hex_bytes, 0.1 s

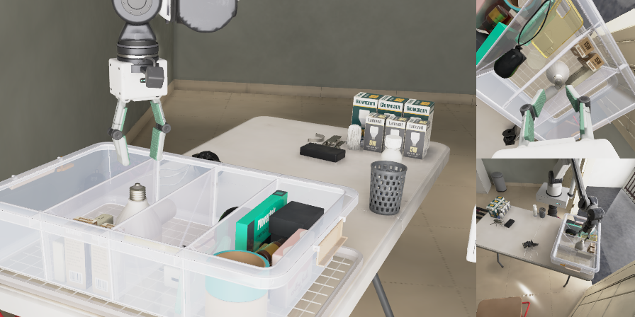R -147 344 1041, 1 100 0, -85 1 -53, 44. Base. Camera 538, 1 31 95, 100 -3 0

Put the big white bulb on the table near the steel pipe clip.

8008008007F88007FEA6C800800800
